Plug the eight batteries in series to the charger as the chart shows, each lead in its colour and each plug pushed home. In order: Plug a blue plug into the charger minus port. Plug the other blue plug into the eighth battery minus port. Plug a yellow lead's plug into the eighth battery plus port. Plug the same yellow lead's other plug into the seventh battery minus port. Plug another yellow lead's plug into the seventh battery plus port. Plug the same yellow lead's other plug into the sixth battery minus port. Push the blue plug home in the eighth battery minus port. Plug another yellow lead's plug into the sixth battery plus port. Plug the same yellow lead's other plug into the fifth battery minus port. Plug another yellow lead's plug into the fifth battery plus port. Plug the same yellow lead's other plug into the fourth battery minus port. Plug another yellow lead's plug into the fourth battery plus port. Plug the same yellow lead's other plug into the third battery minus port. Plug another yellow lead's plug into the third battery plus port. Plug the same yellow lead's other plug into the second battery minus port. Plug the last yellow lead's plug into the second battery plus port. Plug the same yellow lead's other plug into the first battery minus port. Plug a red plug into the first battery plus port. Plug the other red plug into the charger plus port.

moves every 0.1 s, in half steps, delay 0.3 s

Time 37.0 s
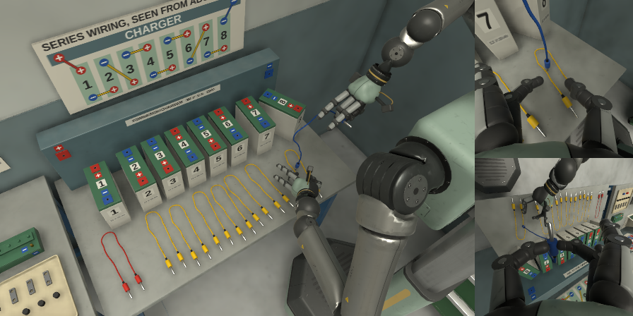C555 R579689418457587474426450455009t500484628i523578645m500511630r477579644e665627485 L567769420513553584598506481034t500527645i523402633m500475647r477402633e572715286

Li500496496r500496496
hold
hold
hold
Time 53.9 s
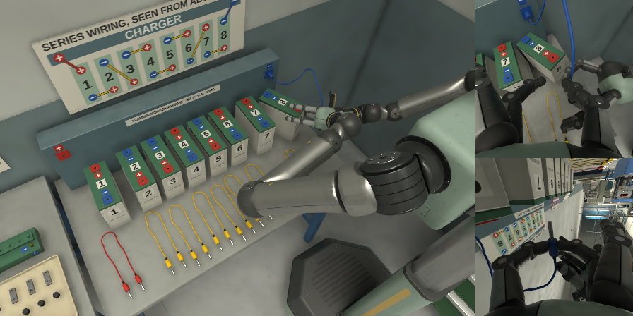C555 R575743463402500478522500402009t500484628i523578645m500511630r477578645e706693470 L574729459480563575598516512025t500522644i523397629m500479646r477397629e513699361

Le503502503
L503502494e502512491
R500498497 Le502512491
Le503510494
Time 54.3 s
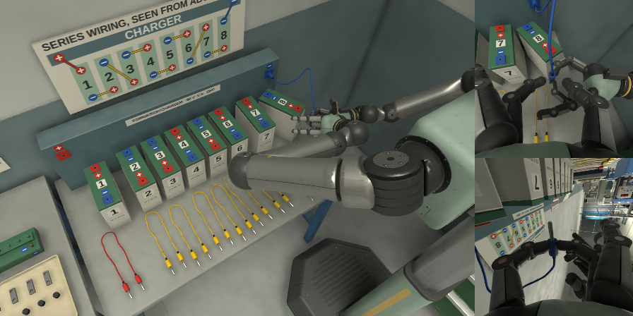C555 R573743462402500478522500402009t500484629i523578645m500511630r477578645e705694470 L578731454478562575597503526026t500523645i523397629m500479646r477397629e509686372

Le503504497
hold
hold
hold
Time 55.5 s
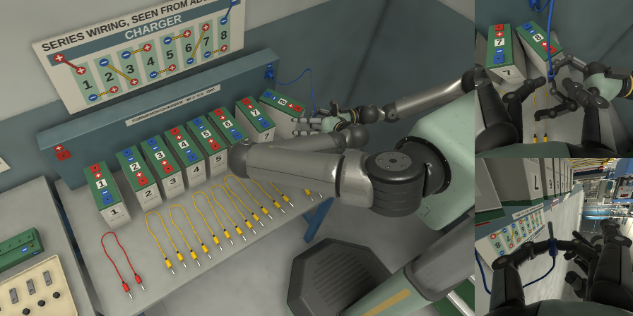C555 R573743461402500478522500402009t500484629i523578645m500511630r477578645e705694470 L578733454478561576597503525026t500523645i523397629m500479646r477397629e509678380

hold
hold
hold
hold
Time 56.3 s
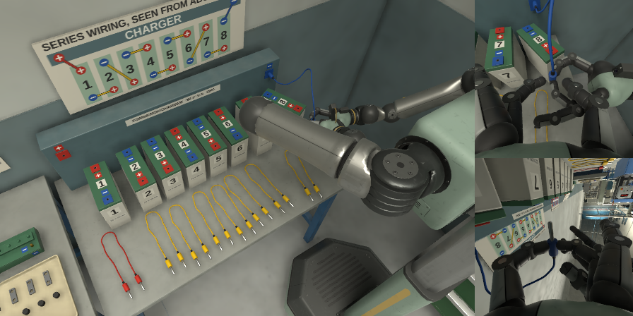C555 R573743462402500478522500402009t500484629i523578645m500511630r477578645e705694470 L575736455475556579596506526026t500523645i523397629m500479646r477397629e516662397

hold
L511500502494502495500
L496500507490502496500
L469506507492500500500
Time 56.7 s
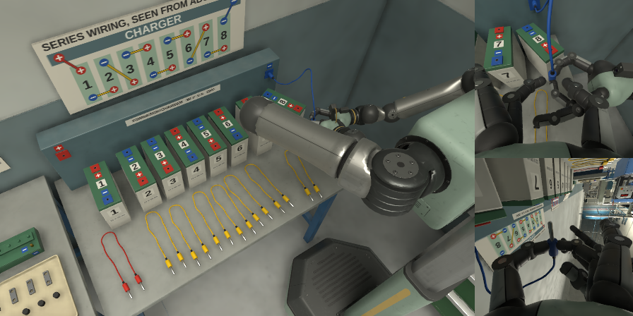C555 R573743462402500478522500402009t500484629i523578645m500511630r477578645e705694470 L576737455475556579596506526026t500523645i523397629m500479646r477397629e516662397

L472510512
L484514515500500500500
L492512517
L496508510
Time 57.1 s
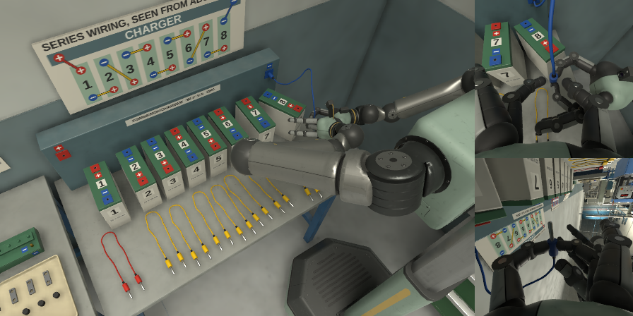C555 R573743461402500478522500402009t500484629i523578645m500511630r477578645e705694470 L574738457477562575597506525026t500522645i523397629m500479646r477397629e510682379

L499502501
hold
Lm500501500
Lt500499500m500504500
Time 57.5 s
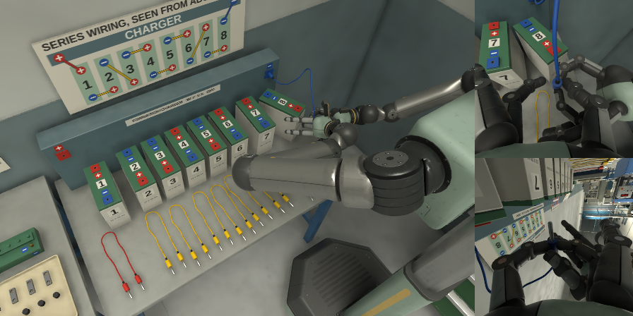C555 R573743462402500478522500402009t500484629i523578645m500511630r477578645e705694470 L573740461477562575597505525026t500522645i523397629m500479646r477397629e511690372

hold
Lm500505500
Lm500505500
Lm500505500
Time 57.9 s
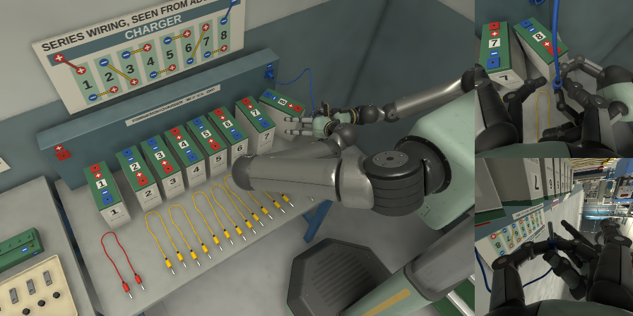C555 R573743462402500478522500402009t500484629i523578645m500511630r477578645e705694470 L573740461477562575597505525024t500523645i523397629m500481646r477397629e511689373

Lm500505500
Lm500505500
Lm500505500
Lm500505500
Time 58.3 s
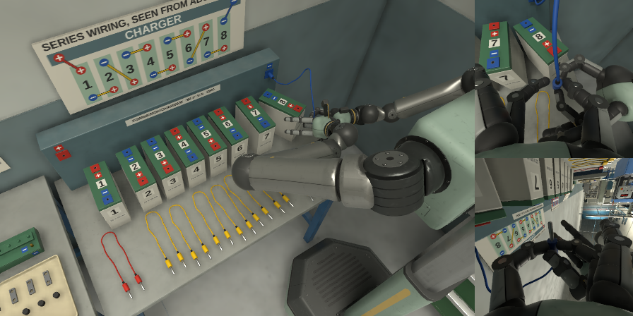C555 R573743462402500478522500402009t500484629i523578645m500511630r477578645e705694470 L573740461477562575597505525018t500522645i523397629m500487646r477397629e511689373

Lm500505500
Lm500501500
Lt500491497i500501501m500511495r500502502
Lt500483493i500504503m500522487r500506505
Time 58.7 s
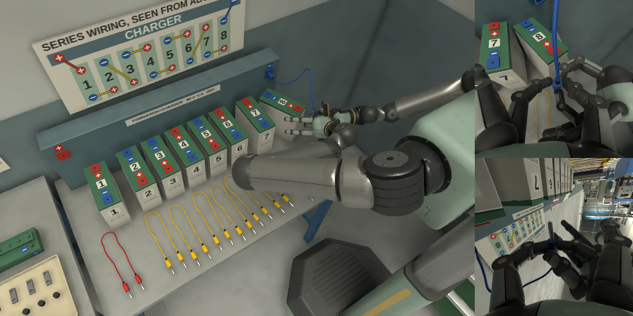C555 R573743462402500478522500402009t500484629i523578645m500511630r477578645e705694470 L573740461477562575597505525013t500523645i523397629m500492647r477397629e511689373

Lt500475489i500507506m500532479
Lt500477490i500507505r500506505
Li500506505r500506505
Li500506505r500506505
Li500507504r500507505
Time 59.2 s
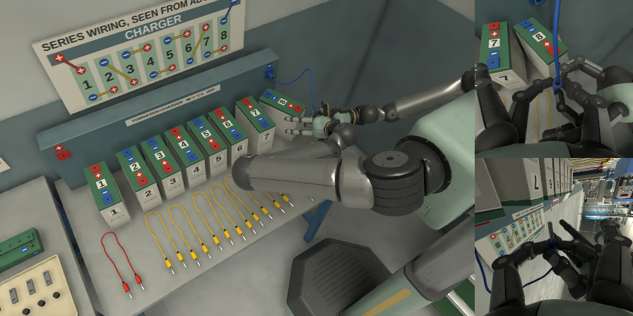C555 R573743461402500478522500402009t500484629i523578645m500511630r477578645e705694470 L573740461477562575597505525009t500520644i523402633m500494646r477402633e511690373

Li500506504r500507504
Li500505503r500505503
Li500507504r500505503
Li500506503r500507504
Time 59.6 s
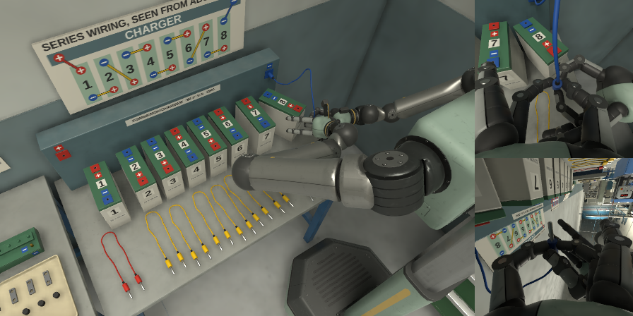C555 R573743461402500478522500402009t500484629i523578645m500511630r477578645e705694470 L573740461477562575597505525009t500520644i523411640m500494646r477410639e511690373

Rt500507497m500487492
Rt500503499m500494497 Li500504502r500504502
Rt500499500m500499500 Li500504502r500502501
Rm500501500
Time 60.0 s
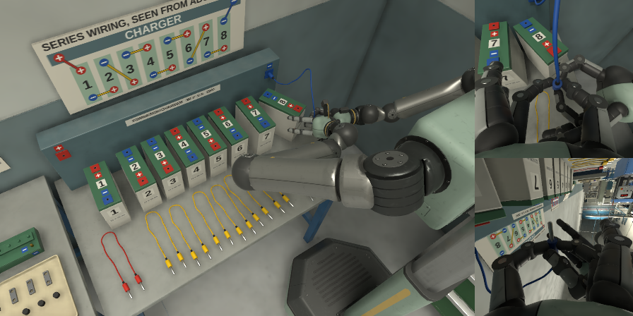C555 R573743461402500478522500402009t500484629i523578645m500511630r477578645e705694470 L573740461477562575597505525009t500520644i523417643m500494646r477416643e511690373

Li500503501r500502501
Rt500499499m500501499
Rt500497499m500502499
Rt500493500i500506497m500507499r500506497
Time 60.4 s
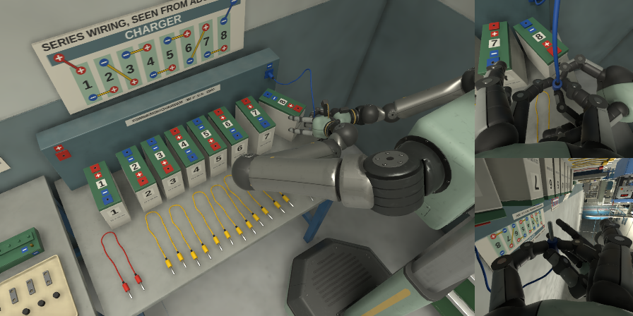C555 R573743462402500478522500402012t500483629i523578645m500512631r477578645e705694470 L573740461477562575597505525008t500519644i523421645m500493646r477419644e511690373

Rt500491500i500514492m500510500r500514492
Rt500494500i500514492m500508500r500516491
Rt500498500i500513491m500504500r500516490
Rt500501500i500512491r500512491
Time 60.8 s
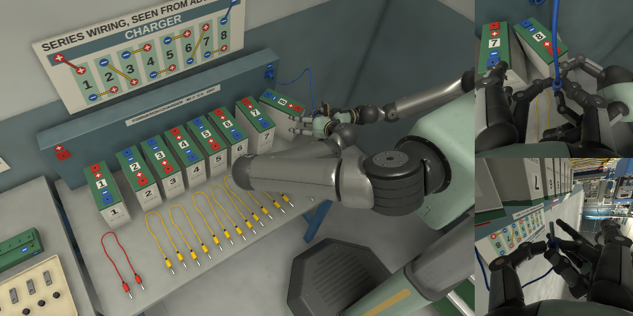C555 R573743462402500478522500402019t500479629i523580644m500516630r477580644e705694470 L573740461477562575597505525008t500519644i523422645m500493646r477420645e511689373

Ri500510492m500499500r500509493
Ri500506495
Ri500504497
Rr500501499
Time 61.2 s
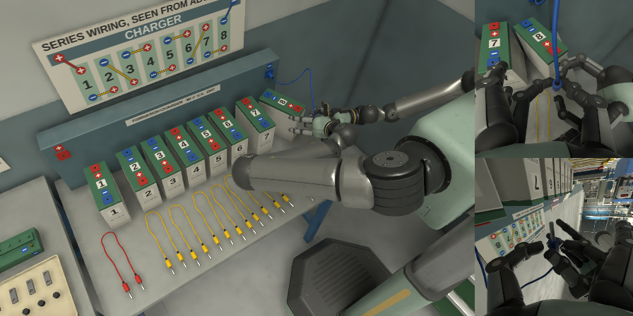C555 R573743462402500478522500402029t500476628i523597634m500522630r477598633e705694470 L573740461477562575597505525008t500519644i523422645m500493646r477420645e511689373

R503498497i500502499
R520498502
R541498508
R558496510t500501500m500498500
R566492512497500497500m500500501e545468501 L503498497
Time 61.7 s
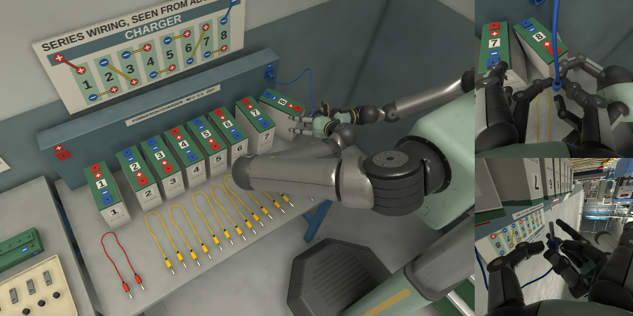C555 R573743461402500478522500402027t500477629i523603629m500521630r477601630e706694470 L573740461477562575597505525008t500519644i523422645m500493646r477420645e511689373

R560484512490500485500m500498500 L499488504
R547476511480500471500m500500501r500503498 L492474517499500501500
R536474506477500465500m500499500 L483474533
R531474504477500465500m500501500r500502498 L472480548
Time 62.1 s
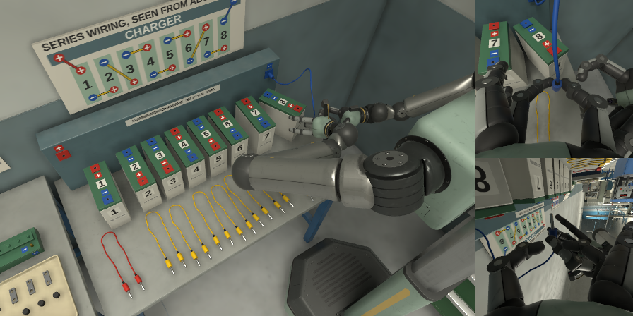C555 R584742464402501479521499402026t500477629i523603629m500520630r477601631e713690469 L573740461477562575597505525008t500519644i523422645m500493646r477420645e511690373

R528474505479502467500r500501499 L465484558500500503500
R534476507477504463500 L459482574
R540478510474508460500 L455478587500500503500
R544480511474510457500 L453478590
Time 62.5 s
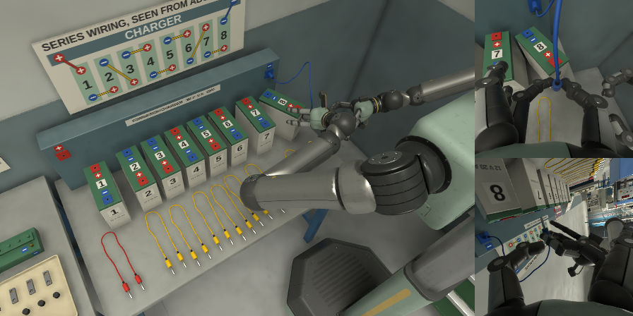C555 R593738466405520477518479404025t500477629i523603629m500520631r477602629e724677471 L570736468477562575597506524008t500519644i523422645m500493646r477420645e519704363

R546486510474512454500 L453476592500500500500
R546490510476514456500 L454474594500500500500
R546494510478516456500 L455474589500500503500
R547494511480520454500 L451478580
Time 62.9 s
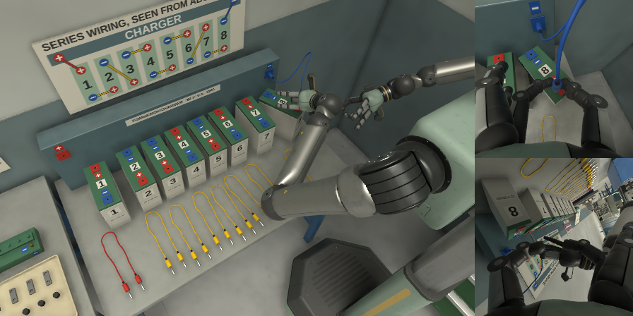C555 R602734468412542477504458409026t500477629i523603629m500521631r477603629e731666470 L561732486476563574597508524008t500519644i523422645m500493646r477420645e534716365

R546494510481522455500 L446486562501502501500e506476549
R547494508483522457500 L439500528
R546494507483524457500 L436510501
R546494507486526457500e475478521 L447520486
